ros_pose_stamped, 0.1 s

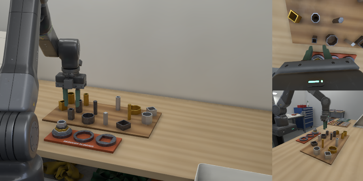R 601 101 889, -1 0 -100, 17 -99 0, 35. Base. Camera -599 -496 1476, 90 25 -37, 28 -96 3
pose: {position: {x: 0.6011, y: 0.1011, z: 0.8888}, orientation: {x: -0.996, y: -0.084, z: 0.003, w: 0.001}}
gripper: {position: 0.0345}
base: {forward: 0.0000, left: 0.0000, turn_left: 0.000}

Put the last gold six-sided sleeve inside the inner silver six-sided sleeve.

pose: {position: {x: 0.6574, y: 0.1062, z: 0.8890}, orientation: {x: -0.992, y: -0.128, z: -0.002, w: 0.001}}
base: {forward: 0.0000, left: -0.0001, turn_left: 0.000}
